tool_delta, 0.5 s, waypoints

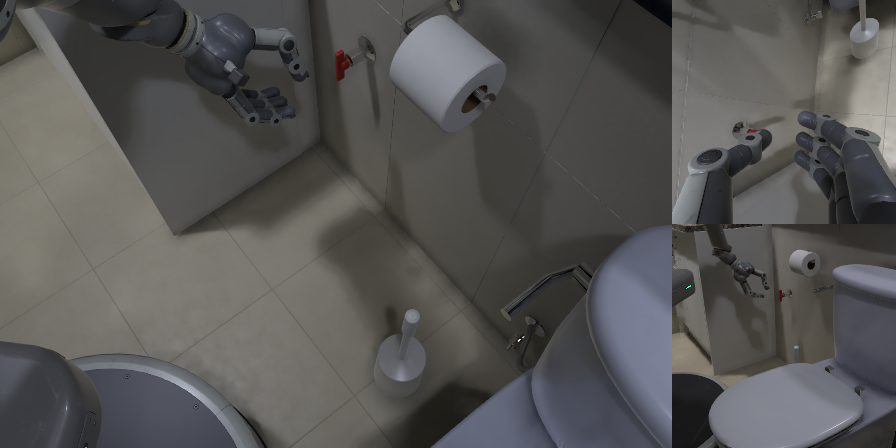R -102 759 632, 65 75 12, -60 61 -51, 31, tips 0 -28 176, 30 26 178, 0 26 178, -30 26 178. Camera 1297, -3 89 45, 100 3 0

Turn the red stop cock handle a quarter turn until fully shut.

R467494514518490482501t500500500i500500500m500500500r500500500
